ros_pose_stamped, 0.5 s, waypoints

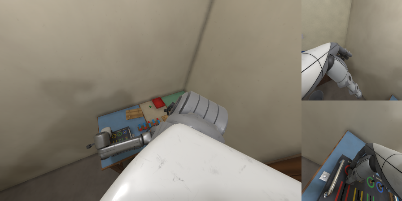R 542 -154 47, 0 2 -100, 79 -62 -1, 0, tips 18 39 121, 19 63 123, 7 47 80, -11 43 71. L 280 420 756, 50 -55 -67, -80 -60 -11, 104, tips 9 10 133, 25 -112 135, 7 -113 135, -11 -113 131. Base. Head -58 47. Camera 93 -64 823, 36 -57 -74, -84 -54 0
right_pose: {position: {x: 0.5421, y: -0.1544, z: 0.0471}, orientation: {x: -0.899, y: -0.437, z: -0.003, w: 0.008}}
right_gripper: {position: 0.0000}
right_thumb: {thumb_x: 0.0178, thumb_y: 0.0390, thumb_z: 0.1215}
right_index: {index_x: 0.0190, index_y: 0.0628, index_z: 0.1235}
right_middle: {middle_x: 0.0072, middle_y: 0.0470, middle_z: 0.0798}
right_ring: {ring_x: -0.0107, ring_y: 0.0434, ring_z: 0.0713}
left_pose: {position: {x: 0.2797, y: 0.4196, z: 0.7561}, orientation: {x: 0.807, y: -0.428, z: 0.383, w: 0.137}}
left_gripper: {position: 0.1037}
left_thumb: {thumb_x: 0.0088, thumb_y: 0.0099, thumb_z: 0.1331}
left_index: {index_x: 0.0249, index_y: -0.1125, index_z: 0.1348}
left_middle: {middle_x: 0.0065, middle_y: -0.1125, middle_z: 0.1353}
left_ring: {ring_x: -0.0113, ring_y: -0.1131, ring_z: 0.1313}
base: {forward: 0.0000, left: 0.0000, turn_left: 0.000}
head: {pan: -1.004, tilt: 0.828}

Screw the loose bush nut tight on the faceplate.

right_pose: {position: {x: 0.5414, y: -0.1536, z: 0.0534}, orientation: {x: -0.989, y: -0.147, z: 0.004, w: 0.001}}
right_thumb: {thumb_x: 0.0179, thumb_y: 0.0391, thumb_z: 0.1229}
right_index: {index_x: 0.0190, index_y: 0.0626, index_z: 0.1234}
right_middle: {middle_x: 0.0071, middle_y: 0.0462, middle_z: 0.0791}
right_ring: {ring_x: -0.0107, ring_y: 0.0434, ring_z: 0.0714}
left_pose: {position: {x: 0.2821, y: 0.4189, z: 0.7558}, orientation: {x: 0.807, y: -0.429, z: 0.383, w: 0.137}}
